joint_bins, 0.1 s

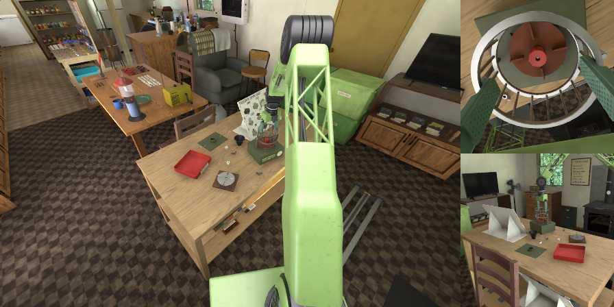R joints 12 49 90 0 40 -32, 930 -185 200, 0 0 -100, 34 -94 0, 98. Torso joints 816. Base. Head -8 43. Camera 22 183 892, 72 -10 -68, -14 -99 0

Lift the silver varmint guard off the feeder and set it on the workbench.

128 125 127 128 132 128 249 128 128 128 128 128 128
